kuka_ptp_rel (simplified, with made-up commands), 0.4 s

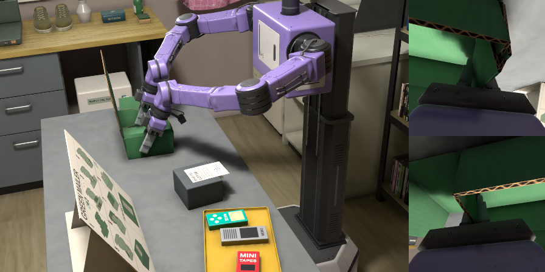R joints 81 35 85 95 -98 -83 93, 593 -116 25, 42 -1 -91, 3 100 0, 6. L joints 84 34 82 93 -100 -76 87, 613 109 36, 47 -4 -88, 4 100 -2, 22. Torso joints 722. Base. Camera 808 1725 923, -21 -86 -47, -96 27 -5

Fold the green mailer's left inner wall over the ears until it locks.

R: PTP_REL {A1 -1.00, A2 -0.79, A3 -0.99, A4 -1.33, A5 -1.50, A6 1.49, A7 0.28}
R: GRIP(4.2)
L: PTP_REL {A1 -0.32, A2 -4.00, A3 -4.08, A4 -3.20, A5 -3.37, A6 -3.74, A7 2.36}
L: GRIP(22.2)
SET_base({forward 0.4, left 0.0, turn_left -0.01})
